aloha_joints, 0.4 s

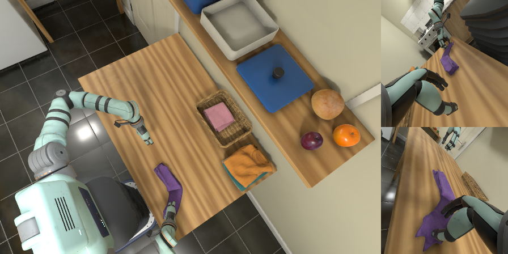R joints 20 63 -50 138 44 -62 48, 317 -149 25, 4 3 -100, 71 70 5, 37, tips 12 15 104, 18 64 105, 3 64 105. L joints 30 66 -29 119 112 -77 -16, 388 209 102, 0 0 -100, -17 99 0, 39, tips 12 -13 104, 18 -65 105, 3 -66 105. Torso joints 256. Base. Camera 345 -118 1221, 23 22 -95, 84 -54 8
[0.521, 1.150, -0.508, 2.075, 1.954, -1.338, -0.273, 0.49, 0.012, -0.013, 0.104, 0.018, -0.065, 0.105, 0.003, -0.066, 0.105, 0.348, 1.095, -0.872, 2.409, 0.764, -1.087, 0.845, 0.46, 0.012, 0.015, 0.104, 0.018, 0.064, 0.105, 0.003, 0.064, 0.105, 0.256, 0.000, 0.000, 0.000]

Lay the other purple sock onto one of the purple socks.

[0.521, 1.150, -0.508, 2.075, 1.955, -1.338, -0.273, 0.49, 0.012, -0.013, 0.104, 0.018, -0.065, 0.105, 0.003, -0.066, 0.105, 0.339, 1.082, -0.879, 2.393, 0.745, -1.076, 0.835, 0.46, 0.012, 0.014, 0.104, 0.018, 0.063, 0.105, 0.003, 0.064, 0.105, 0.256, 0.000, 0.000, 0.000]
